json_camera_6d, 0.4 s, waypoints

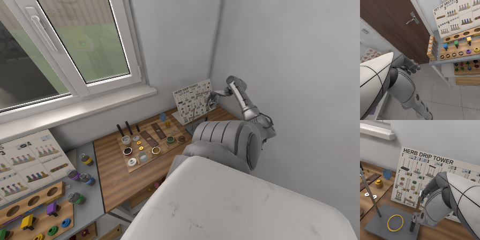R 227 -113 911, -36 80 48, -55 -60 58, 18, tips 15 27 134, 16 75 135, 6 47 80, -11 43 71. L -572 558 1, 0 72 69, 91 28 -29, 104, tips 9 10 133, 25 -112 135, 6 -113 135, -11 -113 131. Base. Head -66 44. Camera 774, 0 -72 -70
{"right": {"position": [0.227, -0.113, 0.911], "rotation": [-0.751, 0.058, -0.657, -0.554, -0.596, 0.581], "gripper": 0.018, "thumb": [0.015, 0.027, 0.134], "index": [0.016, 0.075, 0.135], "middle": [0.006, 0.047, 0.080], "ring": [-0.011, 0.043, 0.071]}, "left": {"position": [-0.572, 0.558, 0.001], "rotation": [0.405, -0.634, 0.659, 0.914, 0.283, -0.290], "gripper": 0.104, "thumb": [0.009, 0.010, 0.133], "index": [0.025, -0.112, 0.135], "middle": [0.006, -0.113, 0.135], "ring": [-0.011, -0.113, 0.131]}, "base": [0.000, 0.000, 0.000], "head": [-1.155, 0.769]}

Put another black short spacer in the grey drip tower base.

{"right": {"position": [0.213, -0.170, 0.854], "rotation": [-0.748, 0.053, -0.662, -0.556, -0.595, 0.580], "gripper": 0.018, "thumb": [0.015, 0.027, 0.134], "index": [0.016, 0.075, 0.135], "middle": [0.006, 0.047, 0.080], "ring": [-0.011, 0.043, 0.071]}, "left": {"position": [-0.573, 0.558, 0.001], "rotation": [0.404, -0.638, 0.656, 0.915, 0.280, -0.291], "gripper": 0.104, "thumb": [0.009, 0.010, 0.133], "index": [0.025, -0.112, 0.135], "middle": [0.006, -0.113, 0.135], "ring": [-0.011, -0.113, 0.131]}, "base": [0.000, 0.000, 0.000], "head": [-1.154, 0.769]}
